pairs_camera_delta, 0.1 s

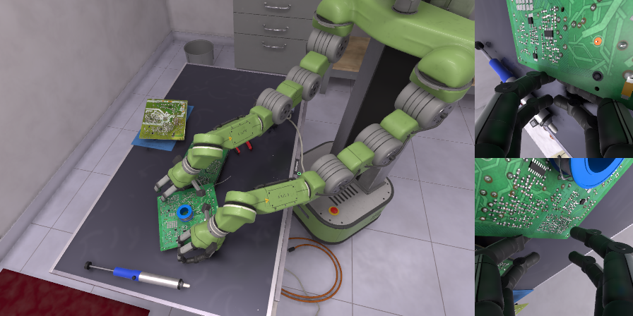R -220 106 923, -56 54 62, -58 29 -77, 45, tips 18 -33 147, 18 28 147, -18 28 147, -18 -28 147. L -146 274 814, -61 62 50, 77 31 56, 0, tips 18 9 144, 18 -5 145, -18 -8 144, -18 7 144. Camera 818, -2 -64 -77

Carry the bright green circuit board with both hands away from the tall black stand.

R: position x=+4 y=+5 z=-6 rotation rx=-0.5 ry=+0.3 rz=+0.0 grip=-14 thumb thumb_x=+1 thumb_y=+7 thumb_z=-1 index index_x=+0 index_y=+0 index_z=+0 middle middle_x=+0 middle_y=+0 middle_z=+0 ring ring_x=+0 ring_y=+0 ring_z=+0 | L: position x=-4 y=-8 z=+5 rotation rx=+0.2 ry=-0.1 rz=+0.0 thumb thumb_x=+0 thumb_y=-25 thumb_z=-15 index index_x=+0 index_y=+33 index_z=-25 middle middle_x=+0 middle_y=+34 middle_z=-23 ring ring_x=+0 ring_y=-33 ring_z=-23
